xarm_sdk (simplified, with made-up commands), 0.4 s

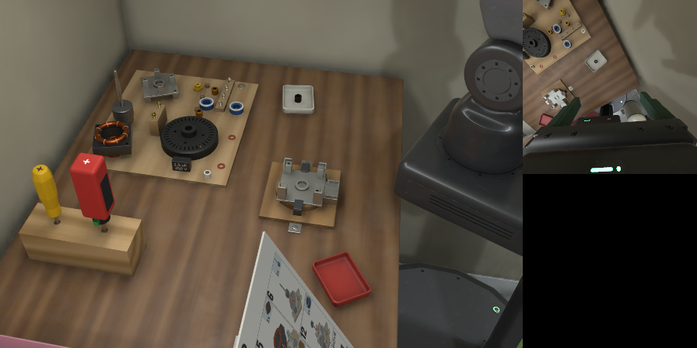R 429 -93 1123, 0 0 -100, 0 -100 0, 110. Camera -86 896 1633, 42 -58 -70, -81 -59 1
arm.set_servo_cartesian([428.7, -92.9, 1123.2, -180.0, 0.0, 0.0])
arm.set_gripper_position(850)

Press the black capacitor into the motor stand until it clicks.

arm.set_servo_cartesian([442.9, -71.4, 1122.0, -180.5, 0.5, 5.5])
